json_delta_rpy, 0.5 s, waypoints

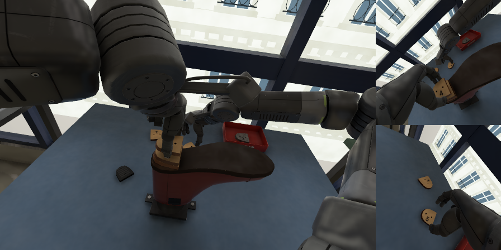R 499 -381 63, -1 0 -100, 100 -5 -1, 56, tips 15 11 124, 24 83 125, 6 82 125, -10 40 66, -21 39 60. L 369 -203 239, -1 0 -100, -72 70 1, 43, tips 15 -17 125, 24 -76 125, 6 -74 125, -10 -43 56, -22 -42 51. Base. Camera 158 -57 484, 59 -52 -62, -59 -80 11

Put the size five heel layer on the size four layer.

{"right": {"position": {"x": -0.2, "y": 0.0, "z": 0.2}, "rotation": {"roll": -0.2, "pitch": -0.4, "yaw": 0.8}, "thumb": {"thumb_x": 0.0, "thumb_y": -0.2, "thumb_z": 0.0}, "index": {"index_x": 0.2, "index_y": -0.5, "index_z": 0.0}, "middle": {"middle_x": 0.0, "middle_y": -0.2, "middle_z": 0.0}, "ring": {"ring_x": 0.0, "ring_y": 0.0, "ring_z": 0.1}, "little": {"little_x": -0.5, "little_y": 0.0, "little_z": 0.1}}, "left": {"position": {"x": -0.1, "y": 0.6, "z": -14.0}, "rotation": {"roll": 0.1, "pitch": -0.8, "yaw": 0.5}, "grip": 0.29, "thumb": {"thumb_x": 1.3, "thumb_y": -11.0, "thumb_z": -2.3}, "index": {"index_x": -0.5, "index_y": 5.6, "index_z": -0.8}, "middle": {"middle_x": 0.4, "middle_y": 5.5, "middle_z": -1.3}, "ring": {"ring_x": -0.1, "ring_y": -0.2, "ring_z": -0.3}, "little": {"little_x": 0.4, "little_y": 0.0, "little_z": 0.0}}}
